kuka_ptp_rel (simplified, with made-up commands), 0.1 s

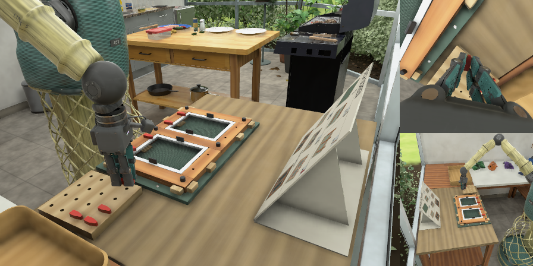R joints 139 46 5 97 -54 -49 -13, 706 -547 80, -2 -1 -100, 42 -91 0, 13. Torso joints 680. Base. Camera 1161 -937 493, -46 75 -48, 87 49 -5

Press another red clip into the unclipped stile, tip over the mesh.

PTP_REL {A1 -1.47, A2 0.83, A3 3.00, A4 -0.36, A5 -1.92, A6 -1.39, A7 -8.87}
GRIP(0.4)
